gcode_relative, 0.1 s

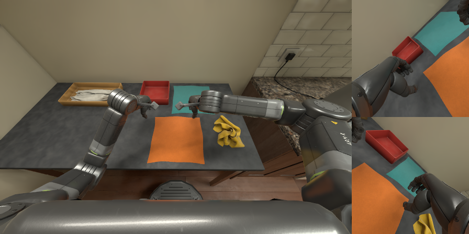R 458 -87 122, 6 0 -100, 99 13 6, 39, tips 15 20 124, 21 74 125, 4 74 125, -13 75 122, -28 76 109. L 459 150 121, 6 0 -100, -99 14 -6, 39, tips 15 -20 124, 21 -74 125, 4 -74 125, -12 -75 122, -28 -76 109. Base. Head 0 53. Camera 68 0 594, 60 0 -80, 0 -100 0

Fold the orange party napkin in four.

T1 G91 G1 X-10.2 Y-6.0 Z-6.5 A0.0 B0.4 C-0.4 S39.5
T2 G91 G1 X-10.5 Y-7.7 Z-6.3 A0.0 B0.4 C0.3 S39.1
